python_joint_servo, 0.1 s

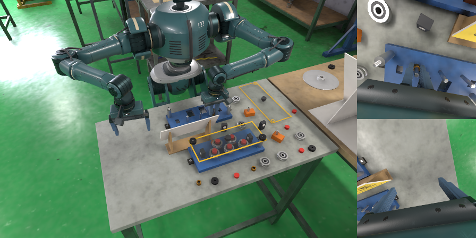R joints 103 70 -97 108 -84 92 -132, 421 -342 993, 0 2 -100, -17 -98 -2, 110. L joints 87 23 -98 113 -96 83 -89, 358 34 893, 0 1 -100, 0 -100 -1, 16. Torso joints 383. Base. Camera 1042 -352 1656, -66 21 -72, 33 94 -3
right.servo_j([1.796, 1.222, -1.702, 1.886, -1.463, 1.612, -2.306])
right.gripper.move(0.110)
left.servo_j([1.525, 0.393, -1.714, 1.970, -1.671, 1.447, -1.559])
left.gripper.move(0.016)
torso.move(0.383)
base.move(0.000, 0.000, 0.000)

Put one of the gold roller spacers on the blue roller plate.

right.servo_j([1.796, 1.222, -1.701, 1.885, -1.462, 1.613, -2.306])
left.servo_j([1.523, 0.396, -1.717, 1.971, -1.675, 1.444, -1.560])
left.gripper.move(0.026)
